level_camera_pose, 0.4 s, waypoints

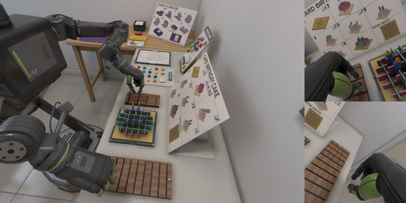R -112 429 141, 0 100 0, 99 0 -11, 2, tips 15 34 125, 16 59 125, 6 44 74, -10 41 66, -21 39 59. L -55 479 553, 8 98 -18, -100 8 -1, 2, tips 15 -35 124, 16 -60 126, 7 -43 74, -10 -40 66, -21 -39 59. Base. Camera 591, 3 70 71, 100 -5 0
R472607285500600500599500489002t500500500i500500500m500500500r500500500l500500500 L486620388508598482400508499002t500500500i500500500m500500500r500500500l500500500 B500500500

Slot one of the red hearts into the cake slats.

R472607285500600500599500489003i500501500r500500499l500500499 L488632408505595470400505500002t500500501i500500499
